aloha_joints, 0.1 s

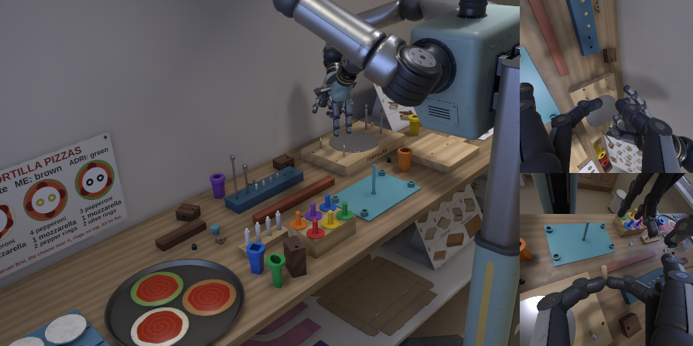R joints 95 22 -117 63 -70 65 57, 532 -93 225, -52 55 -65, 38 83 41, 2, tips 0 -12 129, 23 84 142, 0 8 131, -23 82 143. L joints 120 12 -117 127 -61 -23 2, 502 3 275, 56 -14 -82, 77 -29 57, 18, tips 0 23 144, 23 -100 131, 0 -13 145, -23 -100 131. Torso joints 871. Base. Camera -553 1312 949, 64 -60 -47, -71 -70 -8
[2.094, 0.202, -2.042, 2.208, -1.072, -0.396, 0.043, 0.14, 0.000, 0.023, 0.144, 0.023, -0.100, 0.131, 0.000, -0.013, 0.145, -0.023, -0.100, 0.131, 1.664, 0.385, -2.051, 1.101, -1.214, 1.132, 0.990, 0.01, 0.000, -0.012, 0.129, 0.023, 0.084, 0.142, 0.000, 0.008, 0.131, -0.023, 0.082, 0.143, 0.871, 0.000, 0.000, 0.000]

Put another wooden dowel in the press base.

[2.096, 0.203, -2.041, 2.210, -1.072, -0.394, 0.044, 0.16, 0.000, 0.022, 0.145, 0.023, -0.102, 0.129, 0.000, -0.017, 0.146, -0.023, -0.102, 0.129, 1.641, 0.224, -2.102, 0.953, -1.217, 1.282, 1.127, 0.00, 0.000, -0.009, 0.127, 0.023, 0.083, 0.143, 0.000, 0.003, 0.129, -0.023, 0.082, 0.143, 0.870, 0.000, 0.000, 0.000]
